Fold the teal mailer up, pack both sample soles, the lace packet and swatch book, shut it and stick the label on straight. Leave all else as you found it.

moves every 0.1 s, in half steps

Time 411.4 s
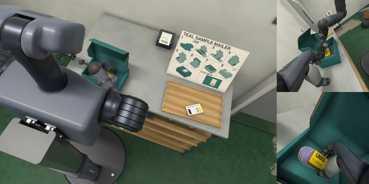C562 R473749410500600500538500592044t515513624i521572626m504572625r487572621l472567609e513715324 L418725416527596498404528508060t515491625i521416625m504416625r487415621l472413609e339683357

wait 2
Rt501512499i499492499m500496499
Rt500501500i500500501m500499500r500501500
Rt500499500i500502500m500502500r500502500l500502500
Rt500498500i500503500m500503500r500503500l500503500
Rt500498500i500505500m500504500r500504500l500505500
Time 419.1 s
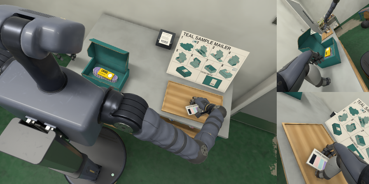C562 R617754356500600500473500596061t515508624i521581625m504587625r487581622l473582609e578678279 L418725416527596498404528508060t515491625i521416625m504416625r487415621l472413609e339683357

Ri500495500m500495500r500495500l500495500
Rt500501500i500501500r501500500l500495500
Ri500501500m500495500r500501500l500495500
Rm500495500l500495500
Rm500495500l500495500
Rm500495500l500495500
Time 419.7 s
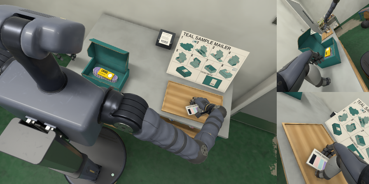C562 R617754356500600500473500596059t515508624i521581625m504583625r487580622l473573609e578678279 L418725416527596498404528508060t515491625i521416625m504416625r487415621l472413609e339683357

Rm500495500l500495500
Rm500495500l500495500
Rm500495500l500495500
Rt500501500l500495500
Rt500506500i500497500m500499500r500499500l500511500
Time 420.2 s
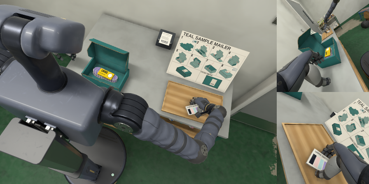C562 R617754357500600501473499596058t515507624i521581625m504580625r487580622l472565609e578678279 L418725416528596498404528508060t515491625i521416625m504416625r487415621l472413609e339683357

Rt501515499i500493499m500497499r500498500
Rt501523498i500489499m500494499r500497500
Rt501523498i499489499
Rt501524497i499487499m501492499r500497500l500499500
Rm501491499
Ri500486498r501496499
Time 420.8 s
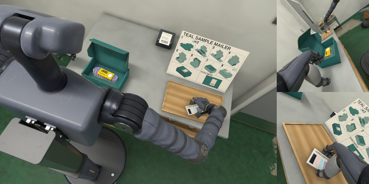C562 R617754356500600500473500596055t516510625i521580626m504580625r488579622l472576609e578678279 L418725416527596498404528508060t515491625i521416625m504416625r487415621l472413609e339683357

L502500501
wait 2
Re486522503
Re473542506
Re470546509
Re470544513
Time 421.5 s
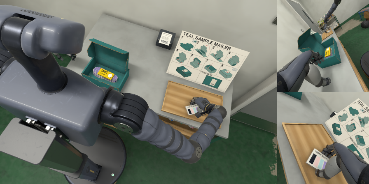C562 R617754356500600500473499596054t516510625i521579625m504580625r488579621l472576609e574685280 L418725416527596498404528508060t515491625i521416625m504416625r487415621l472413609e339683357

Re469542517
Re473534517
hold
hold
hold
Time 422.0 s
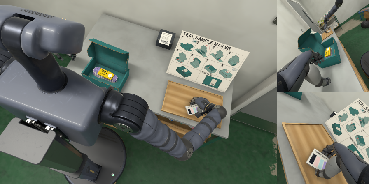C562 R617754356500600500473500596054t516510625i521579625m504580625r488579621l472576609e569691283 L418725416527596498404528508060t515491625i521416625m504416625r487415621l472413609e339683357

R503486499
R500466500498502499500
R480450502500516500500
R449448502500532500500
R420450505498546499500e452514429
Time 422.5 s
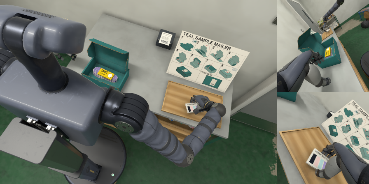C562 R614746357500600500482500598054t516510625i521579625m504580626r488579621l472576609e567690274 L419725416527596498404527508060t515491625i521416625m504416625r487415621l472413609e339683357

R400452510500556500500e429534442
R390458514502558501500e416546462
R386466517499556502500e414552483
R386474519499552502500e412554502
R389482520500548500500
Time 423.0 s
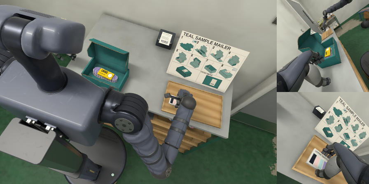C562 R582735360500600500536501593054t516510625i521579625m504580626r488578621l472576609e545703266 L418725416527596498404527508060t515491625i521416625m504416625r487415621l472413609e339683357

R392484519500546500500
R392486519500546500500
R388488522500546500500e409540546
R388488524497542501500e448524541
R389488525498538499500e481514540
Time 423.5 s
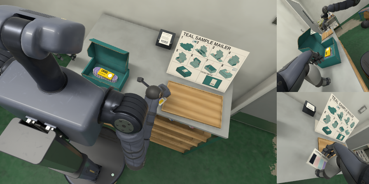C562 R551731366500600500572500569054t516510625i521579625m504580626r488578621l472576609e522714275 L418725416527596498404528508060t515491625i521416625m504416625r487415621l472413609e339683357

R391492527500534500500e497514549
R392496530499528502500e500516561
R394498533497520501500e473516569 L500500500
R395500538e447514564
R393500541498496499500e444508554
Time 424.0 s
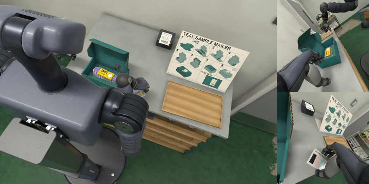C562 R522729374500600500586500551054t516510625i521579625m504580626r488578621l472576609e515718291 L419725416527596498404527508060t515491625i521416625m504416625r487415621l472413609e339683357

R394500544500476500500e461504544
R396502545499456502500t500524497m500492498r499498500e483502534
R399504544499444502500e495502533
R398504546499438502500e498500534
R401504549499446502500e491498542
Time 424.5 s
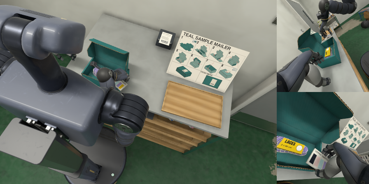C562 R493729386500600500560500580054t515510625i521579625m504580626r487578621l472576609e509718302 L419725416527596498404527508060t515491625i521416625m504416625r487415621l472413609e339683357

R406506553501460503500e498496560
R413512565501472503500e519490588
R426518582500480500500e534478614
R452516567500488500500e528476592
R482508532e513488540
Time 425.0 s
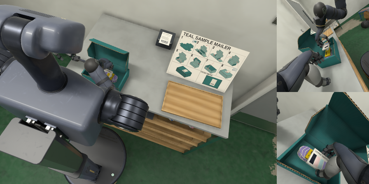C562 R472732403501600500539500592054t515510625i521579625m504580626r487578621l472576609e512714325 L418725416527596498404528508060t515491625i521416625m504416625r487415621l472413609e339683357

Re506498507
hold
hold
hold
hold
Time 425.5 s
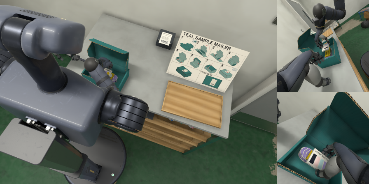C562 R471733405500600500538500592054t515510625i521579625m504580626r487578621l472576609e513714326 L418725416527596498404528508060t515491625i521416625m504416625r487415621l472413609e339683357

L499500502
L500500500
hold
hold
R501504503
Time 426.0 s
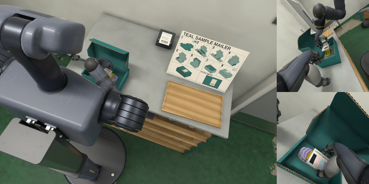C562 R471733405500600500538500592054t515510625i521579625m504580626r487578621l472576609e513714326 L418725416527596498404528508060t515491625i521416625m504416625r487415621l472413609e339683357

R506526518
R511548531t499524496i500487498r501498501
R511554526
R508548517
R504536506
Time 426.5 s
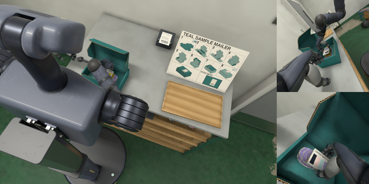C562 R473744410500600500538500593055t514510624i522579625m504580626r488579622l472576609e514714326 L418725416527596498404528508060t515491625i521416625m504416625r487415621l472413609e339683357

R502522501
R501510498
R501506498
Rt502524497i499488499r500496499
hold
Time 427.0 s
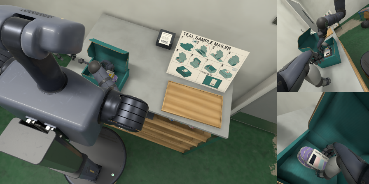C562 R473746410500600500538500593055t514510624i522579625m504579625r488580622l472576609e514714325 L418725416527596498404528508060t515491625i521416625m504416625r487415621l472413609e339683357

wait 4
L501498498
hold
L500500500
hold
Rt501512499i500494499m500496499r500499500
Rt499500500i500499500m500499500r500499500
Rt500499500i500502500m500501500r500501500l500502500
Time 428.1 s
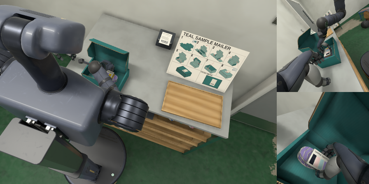C562 R473747410500600500538500593057t514508624i521580626m504580625r488580622l472576609e514714325 L418725416527596498404528508060t515491625i521416625m504416625r487415621l472413609e339683357

Rt500498500i500503500m500503500r500503500l500503500
Rt500497500i500504500m500504500r500504500l500505500
Rt500493500i500509500m500509500r500509500l500511500
Rt500495500i500509500m500509500r500510500l500512499
Rr500507500
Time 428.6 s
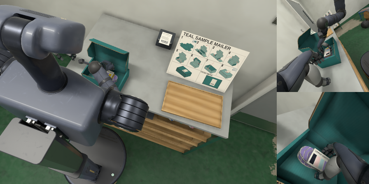C562 R473747410500600500538500592073t514502624i521590626m504590625r488590622l472589609e514714325 L418725416527596498404528508060t515491625i521416625m504416625r487415621l472413609e339683357

Rt501500500
Rl500502499
hold
Rl500501500
R500488500l501500501
R498468499l501500500
R496452479l500501500e504500502
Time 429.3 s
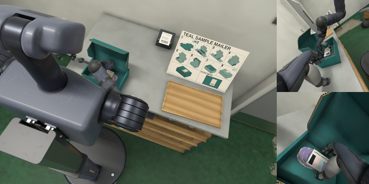C562 R473744410500600500538500592074t515502624i521591626m504591625r488592622l473591609e513714326 L418725416527596498404528508060t515491625i521416625m504416625r487415621l472413609e339683357

R492442442e506506481
R505446417e515510459
R528456408e532512444
R561472413498492499500e564508436
R591484430498478499500e601496432
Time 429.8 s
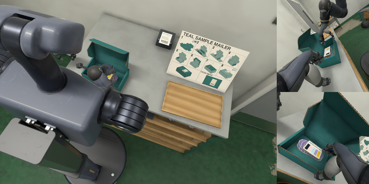C562 R476731392500600501537499593074t515502624i521591626m504591625r488592622l472593608e522716314 L418725416528596498404528508060t515491625i521416625m504416625r487415621l472413609e339683357

R604490444497464501500e630476429
R603492453497452501500e645454429
R590490462500450500500e640438438
R569490475503452499500
R556490487504452500500
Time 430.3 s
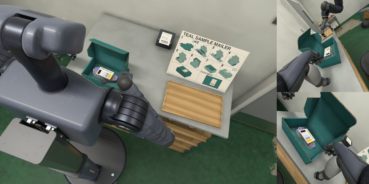C562 R503728379500600501495499600074t515502624i521591626m504591625r488592622l472593608e557703297 L419725416527596498404528508060t515491625i521416625m504416625r487415621l472413609e339683357

R553490499506450502500
R549488508507450503500
R547490513509450504500
R539492516510452507500
R528492521511456509500
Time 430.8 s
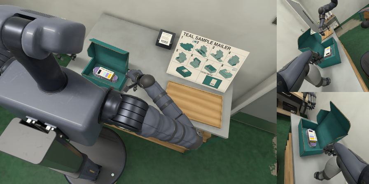C562 R516725381496600508450491586074t515502624i521591626m504591625r488592622l472593608e579681293 L418725416527596498404528508060t515491625i521416625m504416625r487415621l472413609e339683357

R520494524512456512500
R517496527513456514500
R519496528516458518500
R521496528519460521500
R507498525517470520500
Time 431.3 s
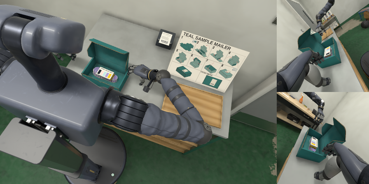C562 R521724388477596517423472557074t515502624i521591626m504591625r488592622l472593608e583674297 L418725416527596498404528508060t515491625i521416625m504416625r487415621l472413609e339683357

R484498517512486514500
R472502510505498509500
R469502506502504505500
R467504506504506506500
R466504507506508507500
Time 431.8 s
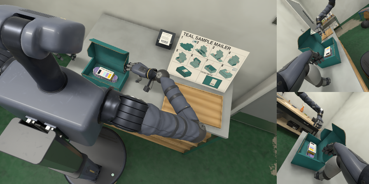C562 R514724392468592522424461552074t515502624i521591626m504591625r488592622l472593608e580680299 L418725416527596498404528508060t515491625i521416625m504416625r487415621l472413609e339683357

R469504506504510506500
R472502505504510506500
hold
R506500496500500500500
R525498493499496497500
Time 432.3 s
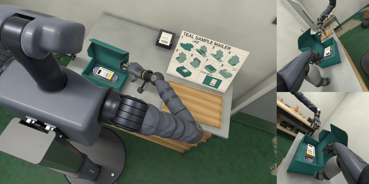C562 R509724393466590526429457555074t515502624i521591626m504591625r488592622l472593608e579682298 L418725416527596498404528508060t515491625i521416625m504416625r487415621l472413609e339683357

R533498490499496497500
R533500488
R531500487498498499500
R530498487
R528500486499500497500
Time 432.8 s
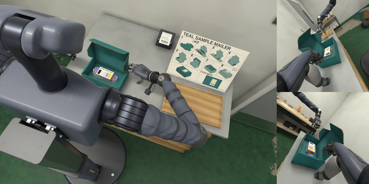C562 R518724389466591525427458554074t515502624i521591626m504591625r488592622l472593608e581678294 L418725416527596498404528508060t515491625i521416625m504416625r487415621l472413609e339683357

R523500488
hold
hold
hold
hold
R518454508506514507500 L512506533496508483500t500497500i500505501m500504500r500504500l500504500
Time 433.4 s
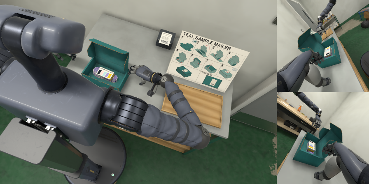C562 R521724388467591524426459554074t515502624i521591626m504591625r488592622l472593608e582676292 L418725416527596498404528508060t515491625i521416625m504416625r487415621l472413609e339683357

R533410514512526514500 L525512565494514467500t500489500i500513501m500512500r500512500l500512500
R521396522512522514500 L534514578496516468500i500512500m500512500r500512500l500511500
R497396532509514510500e518462510 L538518575498516475500t500490500i500513500m500512500r500512500l500511500
R476398540507508509500e514476532 L541522576500516485500t500490500i500514500m500512500r500512500l500511500
R459404545509506510500 L543526577501514494500t500489500i500511500m500512500r500512500l500512500
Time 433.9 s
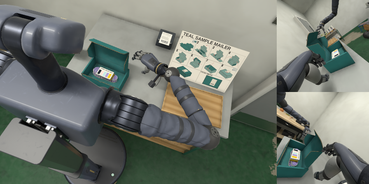C562 R523697396463585538441447561074t515502624i521591626m504591625r488592622l472593608e587666291 L428729435549586489416551520029t515478625i521434626m504433626r487432622l472429610e361693375

R446410551514504513500 L548532577501510498500t500488500m500506500r500505500l500505500
R435418555517504516500 L550534571500510500500t500495500m500504500r500504500l500504500
R428444556515504515500 L548534551499510502500t500498500m500501500
R423470558511506509500 L544534530499510502500t500498500
R418488561508508506500 L548532505501510503500
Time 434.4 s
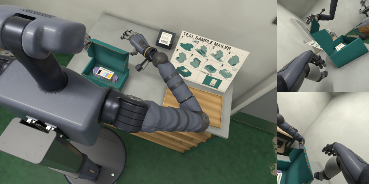C562 R504679411456575550450434556074t515502624i521591626m504591625r488592622l472593608e582676311 L442738451549585482420552528012t515468625i521441626m504440626r487440622l472437609e387688396

R413498561506510502500 L558528486501510503500
R409502561504510502500 L571528472501510503500
R405504564504512502500 L576524469501508503500
R402510567502514501500 L552514481501504503500
R403512563499514502500
